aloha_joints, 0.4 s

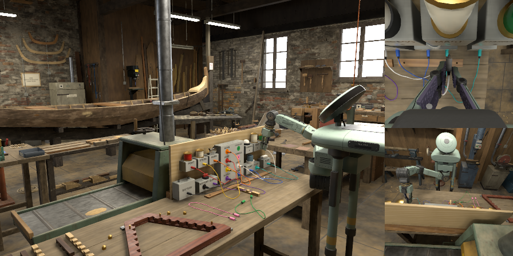R joints 71 113 -75 73 107 -96 9, 758 -285 208, 24 -1 -97, -2 -100 1, 13. Torso joints 582. Base. Camera -389 1554 698, 71 -69 -16, -70 -72 -2
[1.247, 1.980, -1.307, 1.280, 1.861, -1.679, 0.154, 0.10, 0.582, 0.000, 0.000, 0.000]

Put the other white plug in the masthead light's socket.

[1.219, 1.977, -1.314, 1.239, 1.861, -1.692, 0.130, 0.07, 0.582, 0.000, 0.000, 0.000]
